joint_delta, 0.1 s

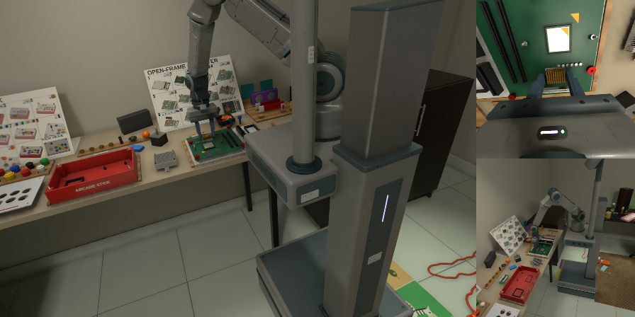R joints -48 43 -15 112 24 28 18, 439 302 45, 0 0 -100, 3 100 0, 45. Torso joints 538. Base. Camera -582 492 544, 81 -25 -52, -35 -93 -11

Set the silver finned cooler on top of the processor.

R496495497502498502503500 B500500500
